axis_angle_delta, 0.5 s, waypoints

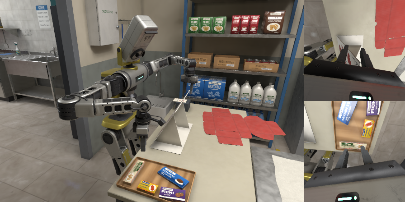R 300 -360 184, 0 0 -100, 34 -94 0, 38. L 348 303 244, -2 -4 -100, 98 -22 -1, 37. Base. Camera 629 -1042 700, -36 86 -36, 92 39 0

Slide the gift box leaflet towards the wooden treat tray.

right position: 0.0 0.0 0.0; rotation: 0.02 -0.99 -0.12 0.2
left position: -2.3 0.7 -6.2; rotation: -0.79 0.43 0.44 33.0
base: 0.0 0.0 0.0
